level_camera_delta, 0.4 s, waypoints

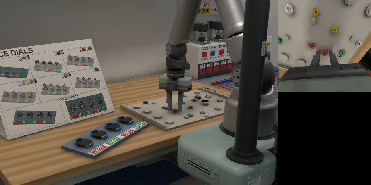R 132 479 1359, 0 100 0, 89 0 -46, 30. Base. Camera 507, 0 29 96, 100 0 0

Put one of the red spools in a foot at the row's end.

R500494500500500500481 B500500500
